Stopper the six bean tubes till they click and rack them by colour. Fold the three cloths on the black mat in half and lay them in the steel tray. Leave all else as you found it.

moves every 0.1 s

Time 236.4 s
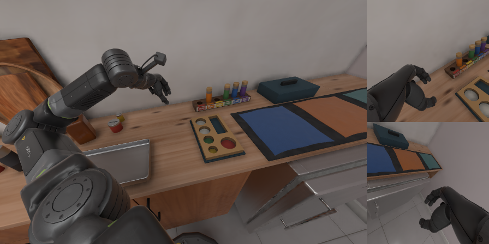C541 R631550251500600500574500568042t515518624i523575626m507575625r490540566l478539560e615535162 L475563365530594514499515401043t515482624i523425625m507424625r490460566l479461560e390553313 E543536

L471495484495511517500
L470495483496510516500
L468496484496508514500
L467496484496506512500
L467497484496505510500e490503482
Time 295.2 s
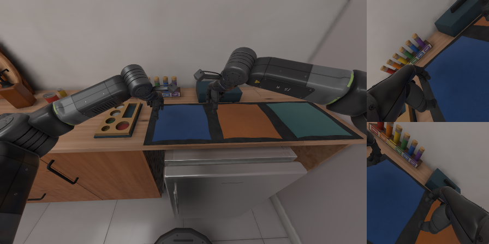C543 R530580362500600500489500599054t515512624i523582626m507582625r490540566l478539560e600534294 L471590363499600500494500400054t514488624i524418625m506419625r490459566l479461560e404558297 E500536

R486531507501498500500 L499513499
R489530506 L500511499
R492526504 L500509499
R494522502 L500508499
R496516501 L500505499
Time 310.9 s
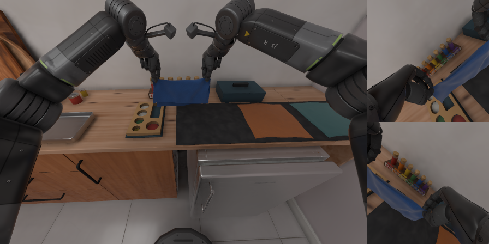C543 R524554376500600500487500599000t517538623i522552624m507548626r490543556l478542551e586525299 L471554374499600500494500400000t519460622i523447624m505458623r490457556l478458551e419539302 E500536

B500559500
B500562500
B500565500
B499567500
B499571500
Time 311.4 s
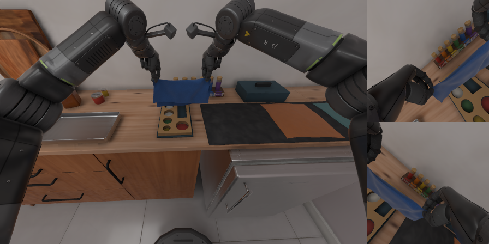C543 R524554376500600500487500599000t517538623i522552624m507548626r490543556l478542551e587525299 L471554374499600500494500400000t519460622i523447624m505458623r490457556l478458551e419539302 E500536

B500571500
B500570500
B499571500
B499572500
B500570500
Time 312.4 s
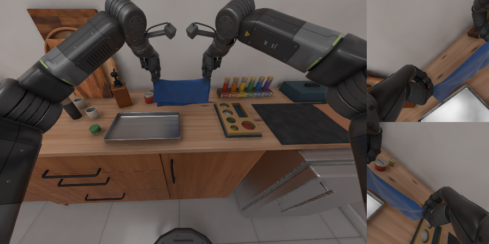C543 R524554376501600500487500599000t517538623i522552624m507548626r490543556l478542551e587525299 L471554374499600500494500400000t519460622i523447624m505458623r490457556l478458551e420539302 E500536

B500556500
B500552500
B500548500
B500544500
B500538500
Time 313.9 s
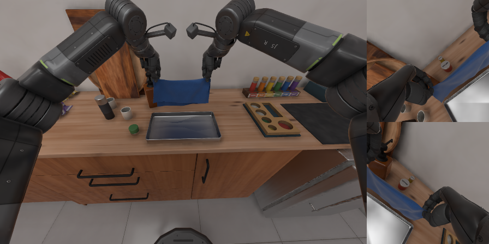C543 R524554376500600500487500599000t517538623i522552624m507548626r490543556l478542551e583525299 L471554374499600500494500400000t519460622i523447624m505458623r490457556l478458551e416539302 E500536

hold
hold
hold
hold
hold
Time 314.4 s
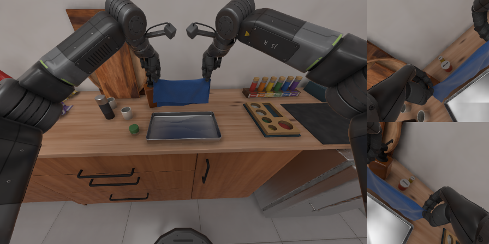C543 R524554376500600500487500599000t517538623i522552624m507548626r490543556l478542551e583525299 L471554374499600500494500400000t519460622i523447624m505458623r490457556l478458551e416539302 E500536

hold
hold
hold
hold
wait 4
R500500499 L500500499
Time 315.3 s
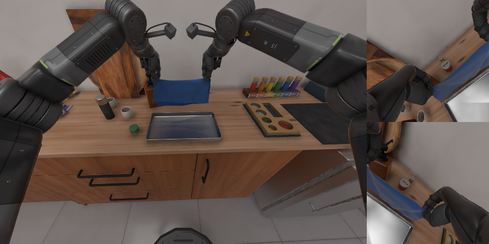C543 R524554376500600500487500599000t517538623i522552624m507548626r490543556l478542551e583525299 L471554374499600500494500400000t519460622i523447624m505458623r490457556l478458551e416539302 E500536

R501502500 L501502500
R502505501 L502505501
R502506501 L502506502
R503508501 L503508502
R503509501 L503509501
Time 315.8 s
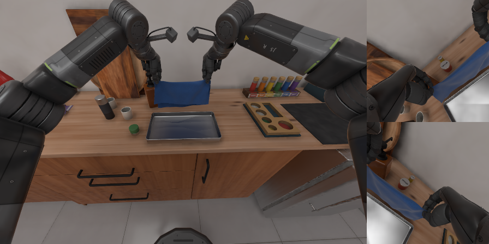C543 R525557377500600500487500599000t517538623i522552624m507548626r490543556l478542551e584527299 L472557375499600500494500400000t519460622i523447624m505458623r490457556l478458551e417541302 E500536

R503512501 L503511500
R503513500 L502512500
R503513500 L502513500
R503513499 L502513499
R502514497 L502514497500500499500
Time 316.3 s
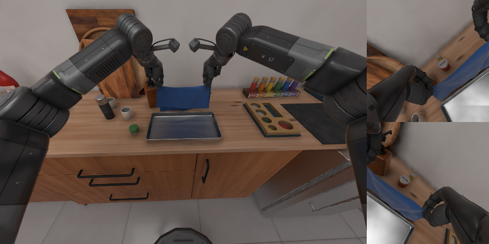C543 R526563378500600500487500599000t517538623i522552624m507548626r490543556l478542551e586530300 L473563376499600500494500400000t519460622i523447624m505458623r490457556l478458551e416544303 E500536

R502514494 L502514494
R501512492 L501513492
R501511490500500501500 L501512490
R500510489 L500510489
R501509488 L500509488
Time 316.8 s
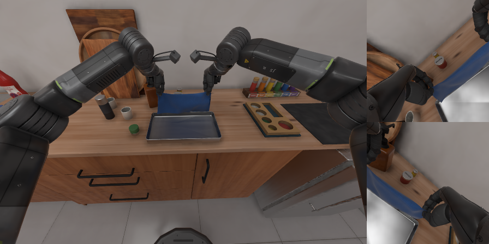C543 R527570375500600500487500599000t517538623i522552624m507548626r490543556l478542551e590533299 L474570372500600500494500400000t519460622i523447624m505458623r490457556l478458551e413549302 E500536

R500508487 L500508487
R500508486 L500507487
R500507486 L500507486
R500507486 L500507485e493503497
R500507486 L500508485e492502496
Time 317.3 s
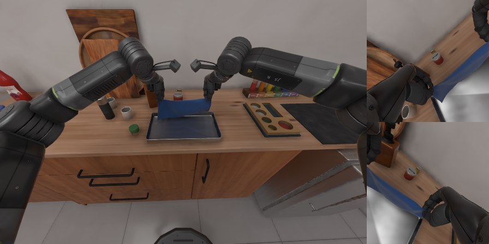C543 R527574369500600500487500599000t517538623i522552624m507548626r490543556l478542551e594534297 L474574366500600500494500400000t519460622i523447624m505458623r490457556l478458551e409552300 E500536

R500508486 L500507486
R500508486499500500500 L501508486499500500500
R500508487498500499500 L500508487498500500500
R501508487497500499500 L500508487
R500508487497500500500 L500508487497500500500
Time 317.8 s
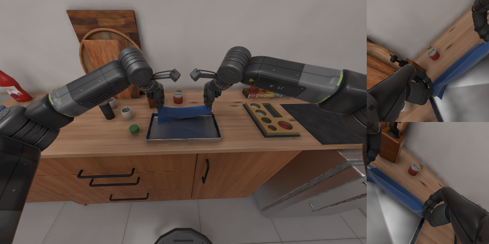C543 R527579363501600498487502599000t517538623i522552624m507548626r490543556l478542551e597535296 L474579360500600498494498400000t519460622i523447624m505458623r490457556l478458551e406554299 E500536

R500508487497500500500 L500508487497500501500
R500508487497500500500 L500508487496500501500
R500508487497500499500 L500508488497500500500
R500509487497500499500 L500509488497500500500
R500509487497500499500 L500509488497500500500
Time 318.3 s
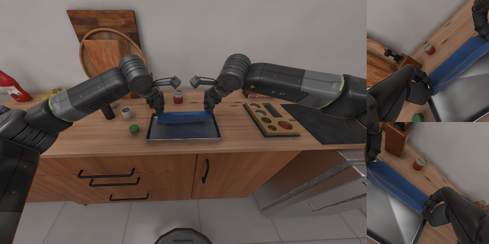C543 R527584357501600493487507599000t517538623i522552624m507548626r490543556l478542551e599537295 L474584354499600493494493400000t519460622i523447624m505458623r490457556l478458551e405556298 E500536

R500509488496500500500 L500509487496500500500
R500508489496500500500 L500508488496500500500
R500508489497500500500 L500507489497500500500
R500507490497500499500 L500507490497501501500
R500506491497500499500 L500507491497501501500
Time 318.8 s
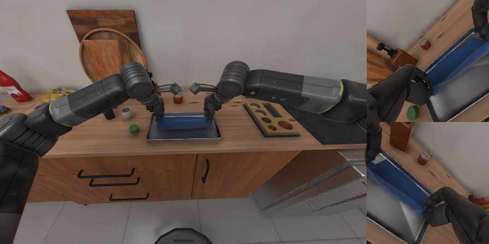C543 R528588351502599487487513598000t517538623i522552624m507548626r490543556l478542551e600538295 L474588349499599487494487401000t519460622i523447624m505458623r490457556l478458551e404558298 E500536

R499505492497500500500 L500506492497500500500
R500505493498500500500 L500505493
R500504494498500500500 L500503494498500500500
R500503495 L500502495
R500502496499500500500 L500502496
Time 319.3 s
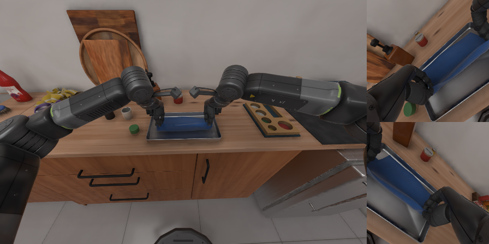C543 R527591348502599484487516598000t517538623i522552624m507548626r490543556l478542551e600539295 L474591346499599484494484402000t519460622i523447624m505458623r490457556l478458551e403559297 E500536

R500501497499500500500 L500502497499500500500
R500500497
hold
hold
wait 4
R500497500501500500500 L500497499501500500500
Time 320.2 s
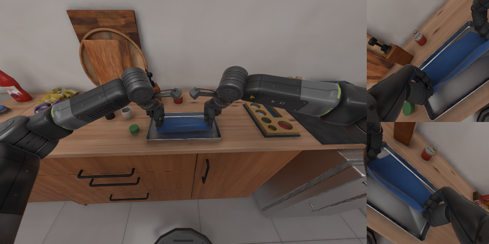C543 R527592348502598483487517598000t517538623i522552624m507548626r490543556l478542551e600539295 L474592345499598483494483402000t519460622i523447624m505458623r490457556l478458551e403560297 E500536

R500495500 L500495499
R500492500502500500500 L500492500502500500500
R500490500503500500500 L500490500503500500500
R500487500504500500500 L500487500504500500500
R500486499504500501500 L499485500504500499500
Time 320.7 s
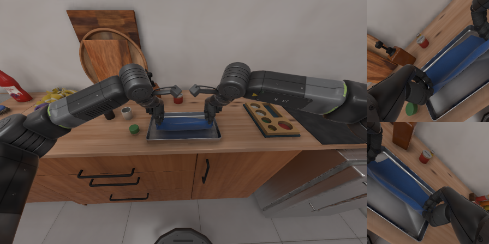C543 R527588348502599487487513598000t517538623i522552624m507548626r490543556l478542551e601538294 L474588346499599487494487401000t519460622i523447624m505458623r490457556l478458551e403558297 E500536

R500485499504500501500 L499484500504500499500
R500484500504500501500 L500485499504500500500e497491499
R500484500504500500500e501491497 L500485499504500500500
R500485499503500500500 L500485499504500500500
R500484498503500500500 L500484498503500500500
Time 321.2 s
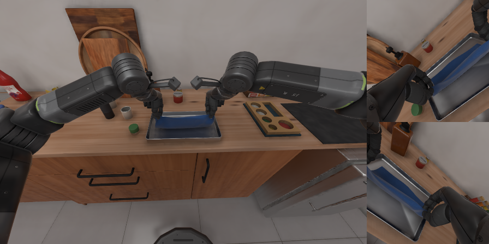C543 R528580348501600493487507599000t517538623i522552624m507548626r490543556l478542551e602534292 L474580346499600494494494400000t519460622i523447624m505458623r490457556l478458551e402554296 E500536

R500484498503500500500 L500484498503500500500
R500484497503500500500 L500484497502500500500
R500485497503500500500 L500484497503500500500
R500484496 L500484496
R500484495502500501500 L500484495502500500500
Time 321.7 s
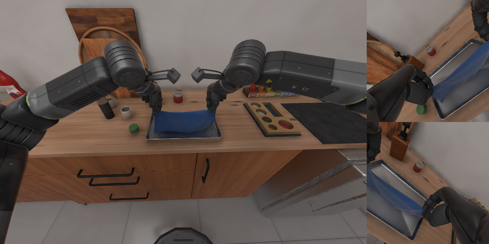C543 R528573347501600497487503599000t517538623i522552624m507548626r490543556l478542551e602531291 L474573345499600498494498400000t519460622i523447624m505458623r490457556l478458551e402551296 E500536

R500484494502500501500 L500484494502500499500
R500485493502500500500 L500485493
R500486493 L500486493502500500500
R500487492501500500500 L500487492
R500488491 L500488490
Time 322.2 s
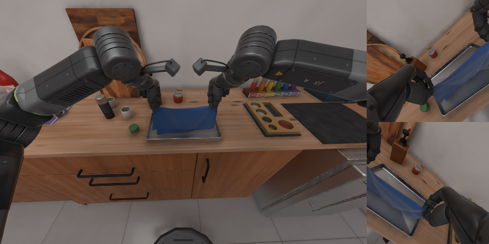C543 R528566345500600500487500599000t517538623i522552624m507548626r490543556l478542551e603528289 L474566342500600500494500400000t519460622i523447624m505458623r490457556l478458551e402548296 E500536

R500489489 L500489489
R500491487 L500491488
R500494486 L500494487
R500496487 L500496487
R500498489 L500498488e497495497
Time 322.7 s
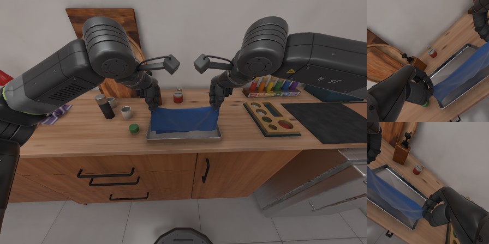C543 R528563339500600500487500599000t517538623i522552624m507548626r490543556l478542551e605527288 L474563337500600500494500400000t519460622i523447624m505458623r490457556l478458551e402546296 E500536

R500498491 L500499490e497495497
R500499492 L500499492e498497498
R500500493 L500499493e499502500
R500499495 L500499495
hold
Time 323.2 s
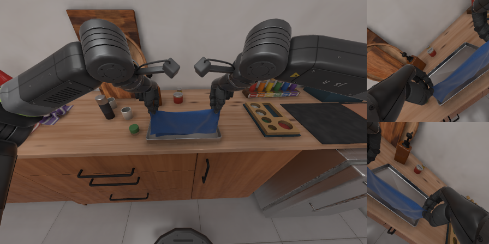C543 R528564337500600500487500599000t517538623i522552624m507548626r490543556l478542551e606526287 L474564334500600500494500400000t519460622i523447624m505458623r490457556l478458551e401545295 E500536

hold
hold
hold
hold
hold
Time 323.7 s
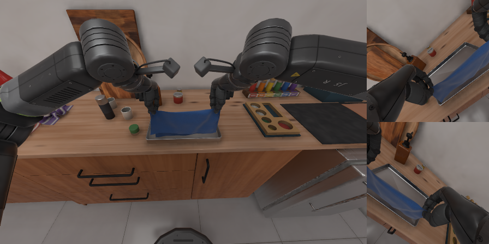C543 R528564336500600500487500599000t517538623i522552624m507548626r490543556l478542551e606526287 L474564334500600500494500400000t519460622i523447624m505458623r490457556l478458551e401545295 E500536

hold
hold
hold
hold
hold
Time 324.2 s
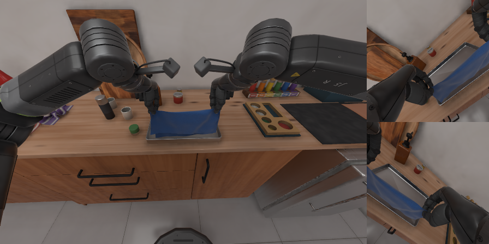C543 R528564336500600500487500599000t517538623i522552624m507548626r490543556l478542551e606526287 L474564334500600500494500400000t519460622i523447624m505458623r490457556l478458551e401545295 E500536

hold
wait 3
R500500498 L499500499
R500502499 L499502499
R500504499 L500504499
R500506500 L500506500
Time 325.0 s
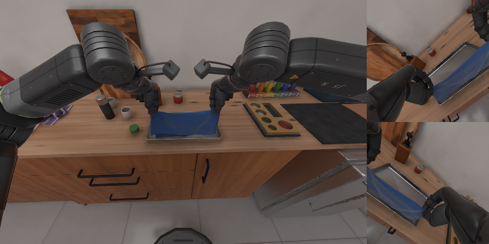C543 R528565336500600500487500599000t517538623i522552624m507548626r490543556l478542551e606527287 L474565334500600500494500400000t519460622i523447624m505458623r490457556l478458551e401546295 E500536

R500507501 L500507501
R500508502 L500508501
R500508503 L500508502
R500508503 L500508503
R500507504 L500508504
